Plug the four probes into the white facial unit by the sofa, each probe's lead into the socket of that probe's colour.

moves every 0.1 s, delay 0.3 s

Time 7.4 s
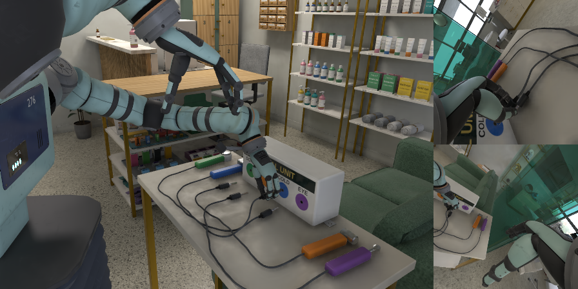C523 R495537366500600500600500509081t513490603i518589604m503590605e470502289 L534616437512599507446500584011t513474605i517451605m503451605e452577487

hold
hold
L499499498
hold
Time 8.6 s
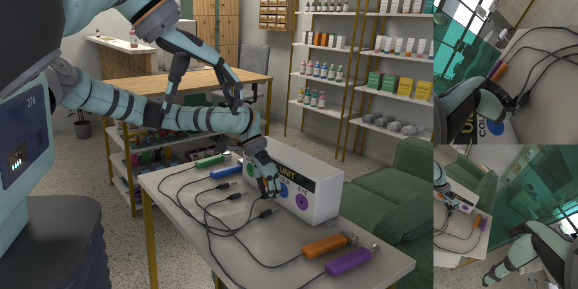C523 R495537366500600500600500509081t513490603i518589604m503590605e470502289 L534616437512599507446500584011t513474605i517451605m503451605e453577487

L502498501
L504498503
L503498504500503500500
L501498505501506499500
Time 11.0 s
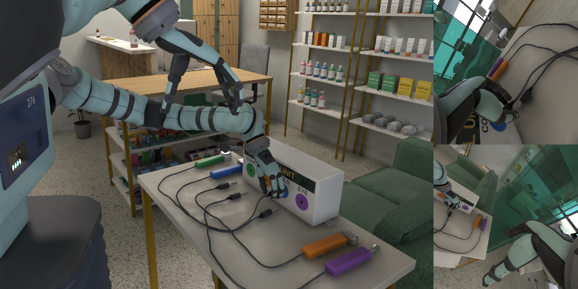C523 R495537366500600500600500509081t513490603i518589604m503590605e470502289 L536616439512599507446500584023t513480605i517444606m503444606e454577486

Lt500494500i500506500m500505500
L499498500t500494500i500506500m500505500
Lt500494500i500507500m500506500
Lt499498500i500506500m500501500
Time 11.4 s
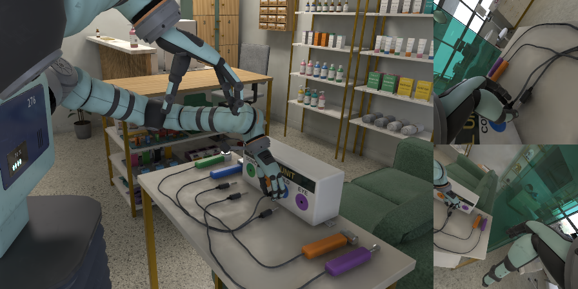C523 R495537366500600500600500509081t513490603i518589604m503590605e470502289 L536616439512599508446500584019t513477605i517445606m503445606e454577486

Lt499500499i500507499
Lt499498499i500506499m500503499
Lt501487496i500507497m500506498
Lt502476492i499511495m500509497
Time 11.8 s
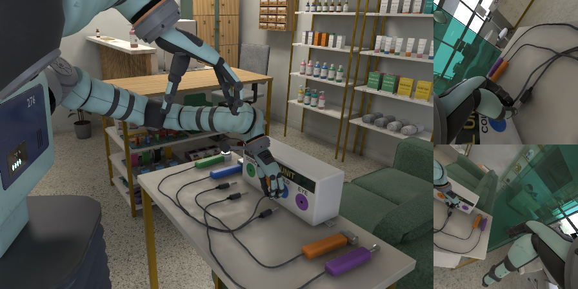C523 R495537366500600500600500509081t513490603i518589604m503590605e470502289 L536616439512599508446500584011t513473605i517452606m503448606e454577486

Lt503470487i499515492m501510495
Lt501474488i499515492m501510495
L503498502m501511495
L506498504
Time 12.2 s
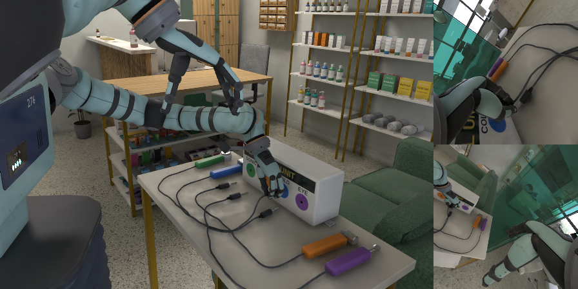C523 R495537366500600500600500509081t513490603i518589604m503590605e470502289 L536616439512599508446500584004t515470604i517455605m503450606e454577486

L508498506m500510496
L510498508
L511498509
L511498508
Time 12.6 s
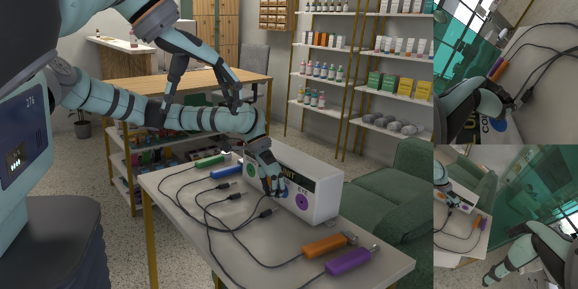C523 R495537365500600500600500509081t513490603i518589604m503590605e470502289 L537616439511599507447500585003t517468604i518456605m504450605e455577485

L507497506
hold
hold
hold
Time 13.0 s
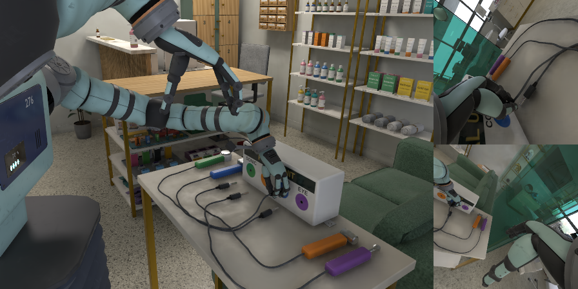C523 R495537365500600500600500509081t513490603i518589604m503590605e470503289 L539616440511599507447500585003t519468604i519456605m504451605e456576484

L502497503
L498497501
L497497500
L497497500
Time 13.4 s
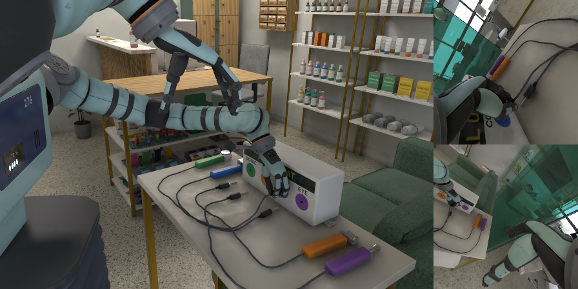C523 R495537365500600500600500509081t513490603i518589604m503590605e471503289 L539616441511599507447500585003t519468604i519455605m504450606e457576484

L497496500
Lt500477489
hold
Lt500476489i498516493m501511495
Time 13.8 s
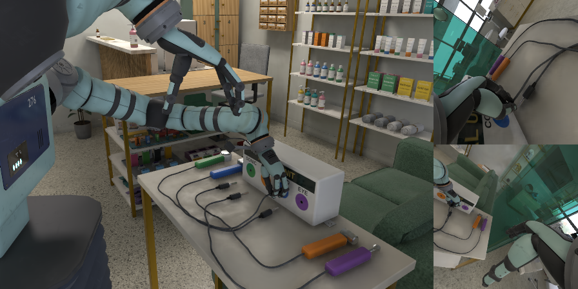C523 R496537366500600500600500509081t513490603i518589604m503590605e471502289 L539616440512599508446500584002t517468604i518456605m503450606e455576485

Lt499477489i498515493
Lt498487494i499507497m500504497
L498496500t497507500i501489500m500491499
Lt496521500i501478500m500486499
L499494499t496524501i500478500m500486500
L498490499t498520500i500484500m500487500
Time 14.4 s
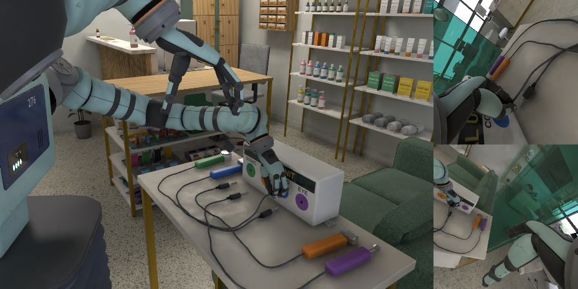C523 R495537366500600500600500509081t513490603i518589604m503590605e470502289 L538616440512599508446500584004t516468604i517454605m503449606e455576485

L494486499t499509500m500493500
L485485504500501500500t500502500i500498500
L476487510500502500500
L468493517500502500500
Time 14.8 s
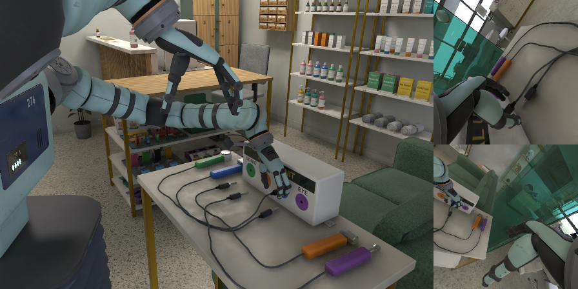C523 R495537366500600500600500509081t513490603i518589604m503590605e470502289 L538613440512599508446500584046t512490604i518432605m503433605e455575486

L462501522500503500500
L463504522500504501500e469504522
L468504518500503501500
L477503513500502501500
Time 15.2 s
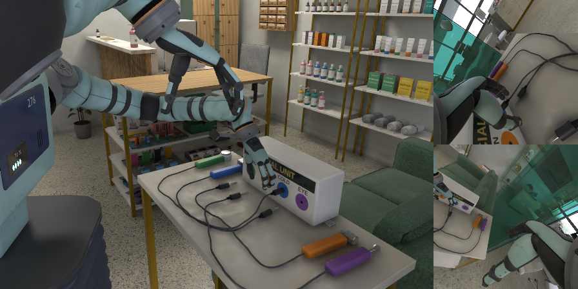C523 R495537366500600500600500509081t513490603i518589604m503590605e470502289 L527610446513599508448500586048t512491604i518431605m503431605e448574494

L484501509500502501500
L491500504
hold
hold
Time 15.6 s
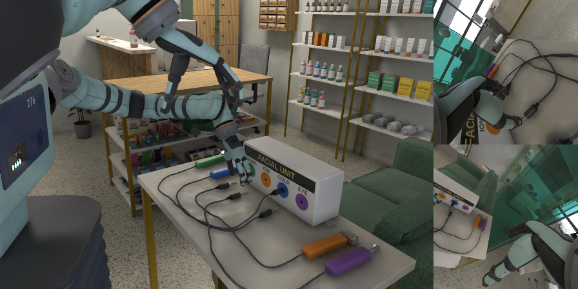C523 R495537366500600500600500509081t513490603i518589604m503590605e470503289 L515612453512599507452500588048t512491604i518431605m503431605e436574503

hold
L499508499t500494500i500505500m500505500
L500517499
L500523499500501500500i500505500m500505500
L499526499t500496500i500505500m500505500
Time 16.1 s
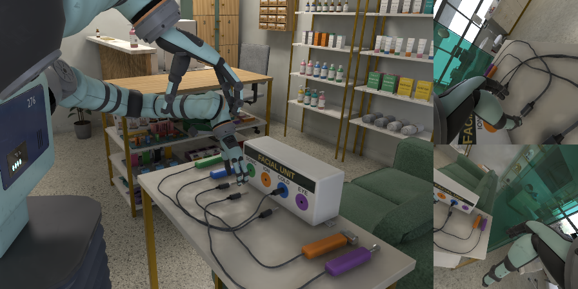C523 R495537366500600500600500509081t513490603i518589604m503590605e470502289 L513612454512599507452500588048t512491604i518431605m503431605e434574504

L499522500t500496500i500505500m500505500
L499515499500500499500t500496500i500505500m500505500
L499507499t500496500i500505500m500505500
Lt500496500i500505500m500505500
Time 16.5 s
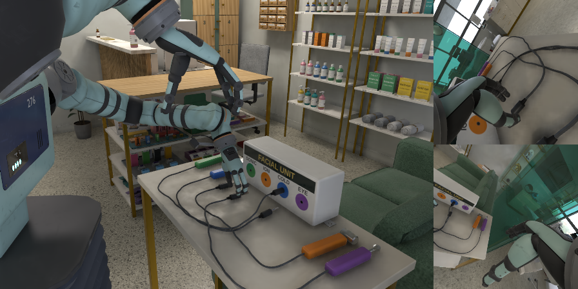C523 R495537366500600500600500509081t513490603i518589604m503590605e470502289 L513622454512599506453500588036t513485604i518437605m503437605e433579501

Lt500496500i500505500m500505500
Lt500496500i500505500m500505500
Lt500495500i500505500m500505500
Lt500495500i500506500m500505500
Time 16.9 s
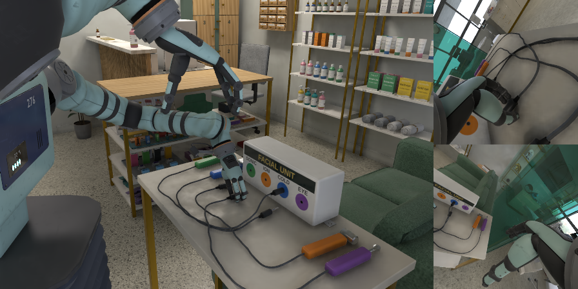C523 R495537366500600500600500509081t513490603i518589604m503590605e470502289 L514626453513599506453500588026t513481605i518442605m503443605e432581500

Lt500495500i500506500m500505500
Lt500499500i500507500m500503500
Lt500501500i500507500m500500499
Li500508499
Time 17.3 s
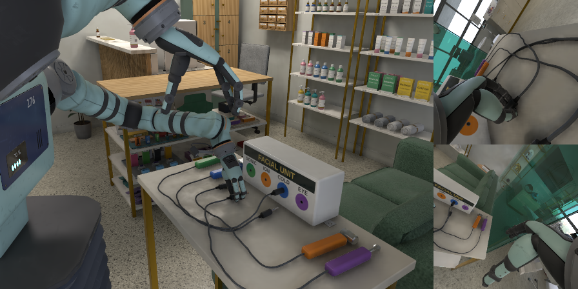C523 R495537366500600500600500509081t513490603i518589604m503590605e470503289 L514626453513599506453501588016t513476605i518446606m503449605e432582500

Lt500493498i500505498m500503499
Lt501484495i499508496m500506498
Lt502477493i499511495m500508498
Lt503478493i499512495
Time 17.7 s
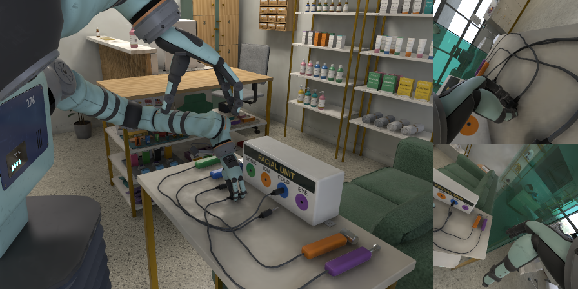C523 R495537366500600500600500509081t513490603i518589604m503590605e470503289 L514626453513599506453501588014t513477605i518451607m503450605e432581500

Li499513495m501507497
Lt502480493
L499499500
L499492500
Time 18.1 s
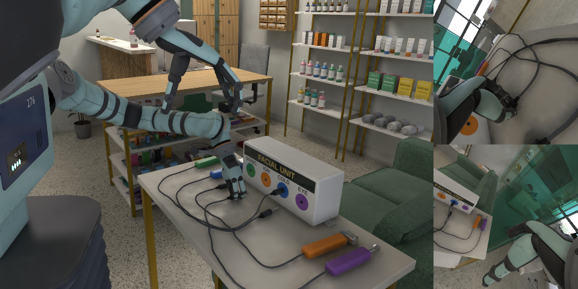C523 R495537366500600500600500509081t513490603i518589604m503590605e470503289 L514626453513599506453500588011t513474605i518451606m503451605e432581500

L499483500
L499473499
L501466496
L509467485500499500500
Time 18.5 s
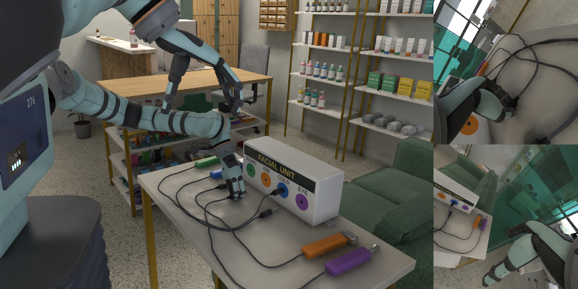C523 R495537366500600500600500509081t513490603i518589604m503590605e470503289 L514625454512599506453500588011t513474605i517451606m504451605e432581501

L517473473500498500500
L523485465500497500500
L526494461500497500500
L527498460500498500500
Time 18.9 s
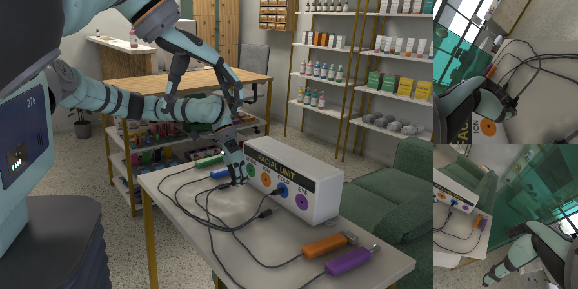C523 R495537366500600500600500509081t513490603i518589604m503590605e470502289 L515613451512599506453500588011t513474605i517451606m504451605e436575502

L527498460500498500500
L526500461500497499500
L525503464500497499500
L521511478
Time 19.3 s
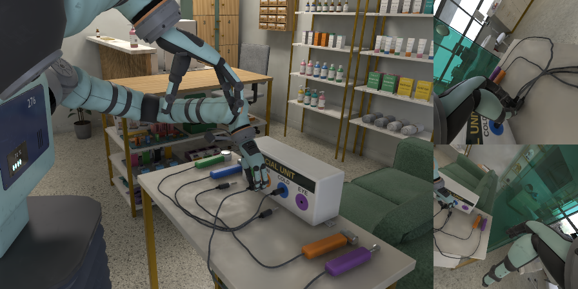C523 R495537366500600500600500509081t513490603i518589604m503590605e470502289 L527609435511599507449499586011t513474605i517451606m504451605e451575491

L517517493
L514513503
L510505507
L505500504
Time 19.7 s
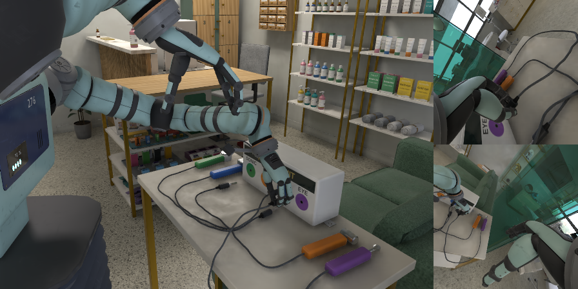C523 R495537365500600500600500509081t513490603i518589604m503590605e470502289 L538612421511599508447499584011t513474605i517451606m504451605e462575477

hold
hold
hold
L500498501
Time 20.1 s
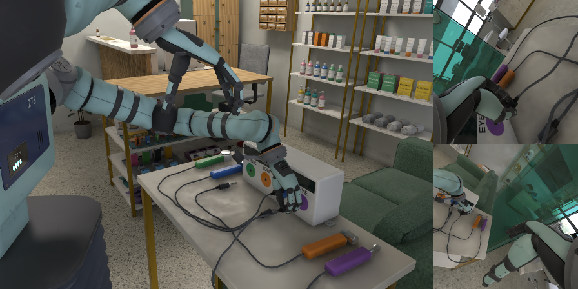C523 R495537366500600500600500509081t513490603i518589604m503590605e470502289 L543616422511599508447500585011t513474605i517451606m504451605e463576474

L502497501
L503497502
L504497503500500499500i500512495m500508496
L504498504501501498500
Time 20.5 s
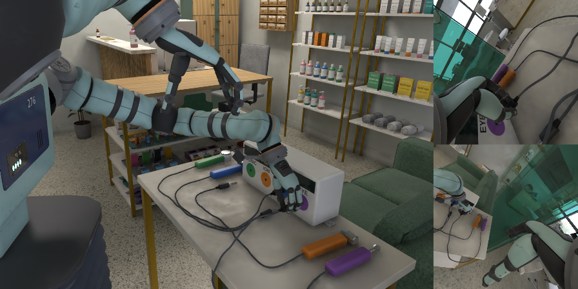C523 R495537366500600500600500509081t513490603i518589604m503590605e470502289 L544615423511599508446500584011t513474605i517451606m504451605e463576474

L504499505501502497500
L506499505501501498500
L507499505
hold
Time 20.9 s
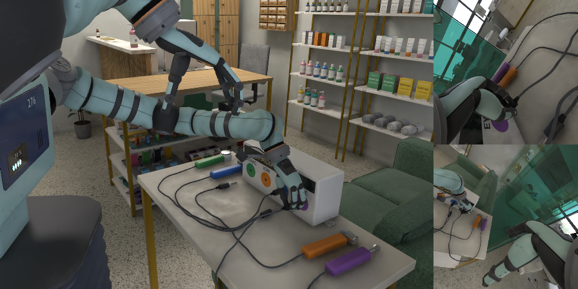C523 R495537366500600500600500509081t513490603i518589604m503590605e470502289 L546615424513599508447500585010t513474605i517451606m503451605e464575473

L501499502
L500499502
hold
Lt501485495i500509497m501506497
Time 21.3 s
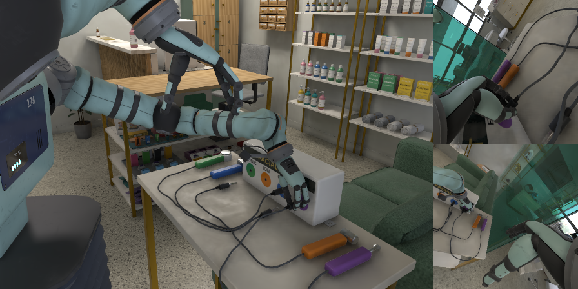C523 R495537365500600500600500509081t513490603i518589604m503590605e470502289 L548615425514599509448500585010t513474605i518451606m503451605e465574471

L499499501t500495499i500503499m500502499
L498499500t500501500i500499500m500499500
L495499499t500501500i499499500
L493499497499499501500t500502500i499498500m500498500
L491500496t500502500i500498500m500498500
L491499496499499501500t500505500i500494500m500494500
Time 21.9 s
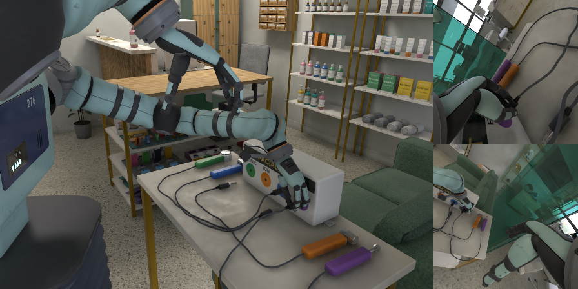C523 R495537366500600500600500509081t513490603i518589604m503590605e470502289 L548616425514599509448500585014t513476605i518450606m503450605e465574472

L494499498499499501500t500503500m500495500
Lt500501500
Lt500499500
hold
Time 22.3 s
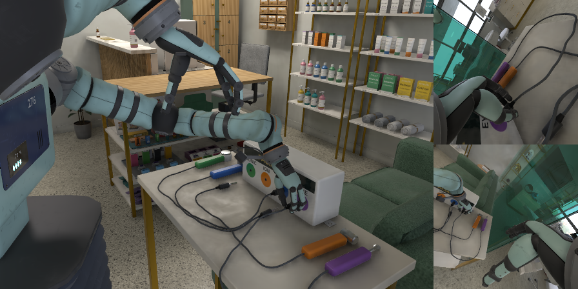C523 R495537366500600500600500509081t513490603i518589604m503590605e470502289 L545616424513599508446500584021t513479605i518446606m503446605e464575473

Lt500495500i500505500m500503500
Lt500493500i500508500m500505500
Lm500505500
Lt500494500i500508499m500506500
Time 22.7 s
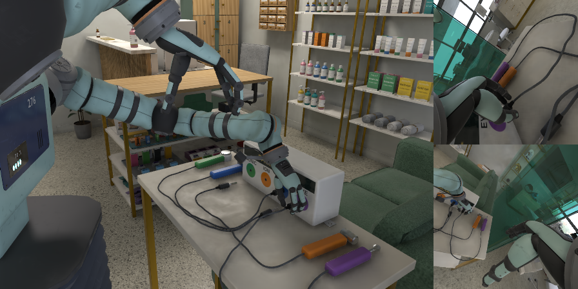C523 R495537366500600500600500509081t513490603i518589604m503590605e470502289 L545616424512599507446500584023t513479605i517443606m503443605e463576473

Lt500499499i500508499m500503499
Li500507499m500500499
Lt501488496i500506497m501504498
Lt502477492i499511495m501507498
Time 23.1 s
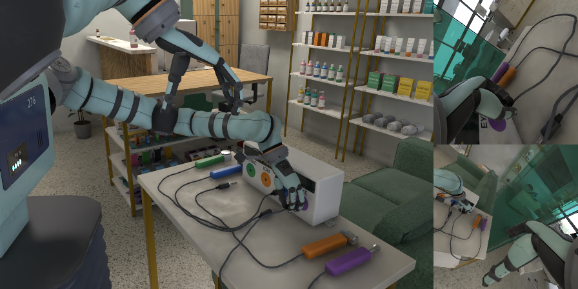C523 R495537366500600500600500509081t513490603i518589604m503590605e470502289 L545616424512599507446500584011t513473605i517452606m503448606e463576473

Lt503470487i499515492m501510496
L501498501t500480492i499511495m500507497
L504498503t499482492i500512494m500508496
L506498505t499480491i501513493m500509496
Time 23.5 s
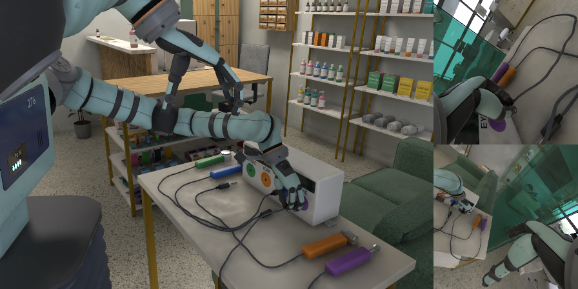C523 R495537366500600500600500509081t513490603i518589604m503590605e470502289 L545616424512599507446500584004t515469604i517455605m504450605e463576473

L508498506t499478490i500515493
L509498508t498478490
L510497509t499477489i500515493
L509497508
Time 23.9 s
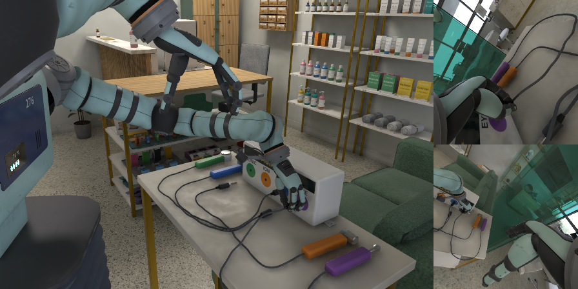C523 R495537365500600500600500509081t513490603i518589604m503590605e470502289 L546616424512599507447500585003t517468604i517456604m504450605e464575472

L508497507
L507497507
hold
hold
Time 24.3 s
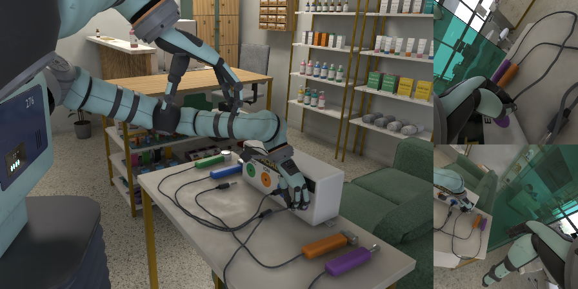C523 R495537365500600500600500509081t513490603i518589604m503590605e470503289 L548617426512599507447500585003t518468604i517456605m504450605e465574471

hold
L502497504
L498497501
L497497500
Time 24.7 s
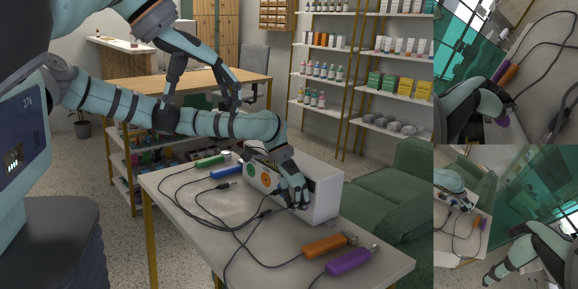C523 R495537365500600500600500509081t513490603i518589604m503590605e471503289 L548617426512599507447500585002t519468604i518456605m504450605e466574470

L496496500
L496496500
hold
hold
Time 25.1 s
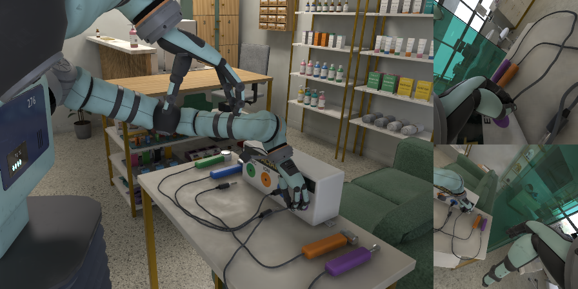C523 R496537366500600500600500509081t513490603i518589604m503590605e471503289 L548617425512599507446500584002t517468604i517456605m504450605e465575471

hold
hold
L498495500t499486494i500508496m500505498
Lt498502500i500494500m500496500
L498493499t497514501i500484501m500490500
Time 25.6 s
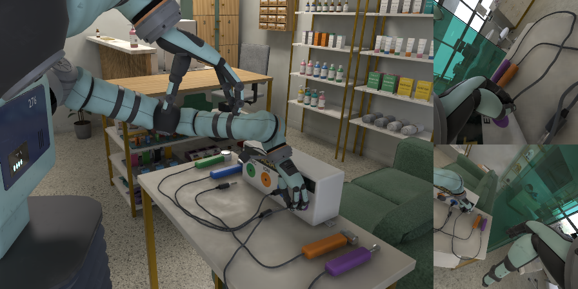C523 R495537366500600500600500509081t513490603i518589604m503590605e470502289 L548617425512599508446500584002t516467603i517456605m504450605e464575472

L496487498t497516501i500483501m500489500
L494483500t497516500i500487500
L488485506500499500500t499507500i500495500m500497500
L480488511500497500500t500502500
L475493517500496501500t500499500
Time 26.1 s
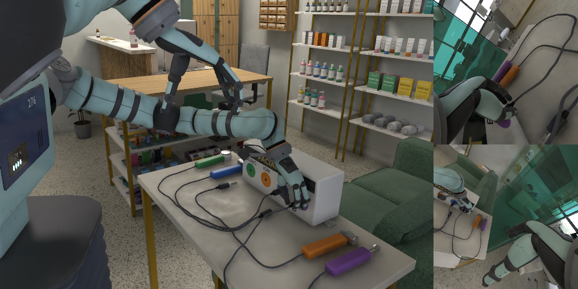C523 R495537366500600500600500509081t513490603i518589604m503590605e470502289 L547614425513599507446501584023t514477604i518443606m503441605e464574473

L474499520500496501500
L474502520500496500500
L474503520500496500500e476507521
L474503520
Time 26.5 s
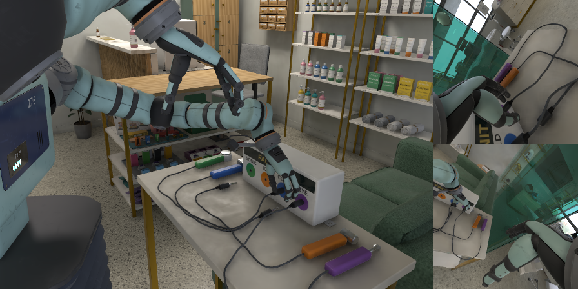C523 R495537365500600500600500509081t513490603i518589604m503590605e470502289 L540609430512599508443500582034t513484604i518438606m503438605e459574482

L475504519500499501500
L480512515
L486520510
L492521505
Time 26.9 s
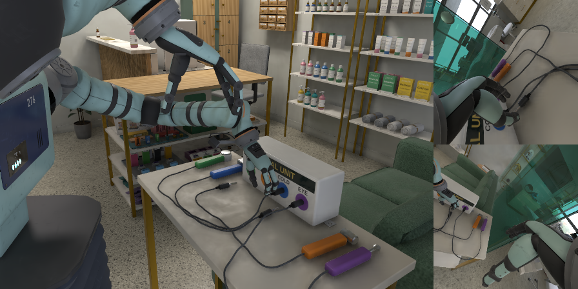C523 R495537366500600500600500509081t513490603i518589604m503590605e470502289 L528611439512599509439501579033t513483604i518438606m503438605e449576492

L497517501500500500500
L499509499
hold
hold
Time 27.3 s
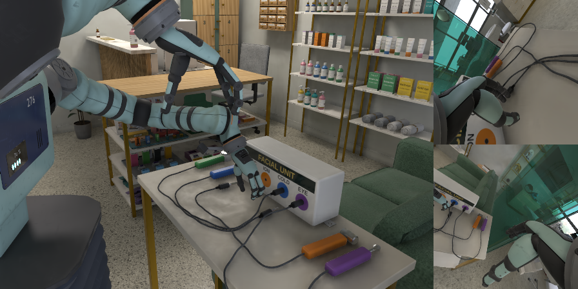C523 R495537366500600500600500509081t513490603i518589604m503590605e470502289 L522619444511599509439500579033t513483604i518438606m503438605e441579496

hold
L505498493
L510498486500499500500
L511499484
